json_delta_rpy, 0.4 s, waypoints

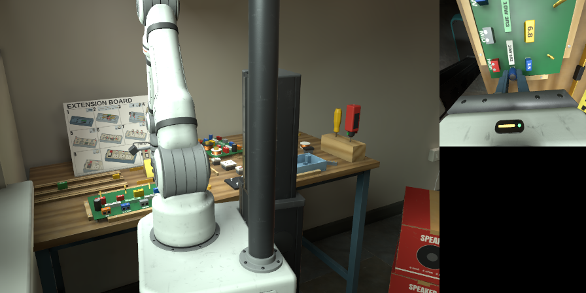R 81 -356 41, 0 1 -100, 21 -98 -1, 17. Base. Camera 142 766 544, -21 -93 -31, -97 23 -2

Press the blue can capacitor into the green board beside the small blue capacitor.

{"arm": {"position": {"x": 0.0, "y": -0.1, "z": -3.6}, "rotation": {"roll": 0.1, "pitch": 0.0, "yaw": 0.0}, "grip": 0.00}}
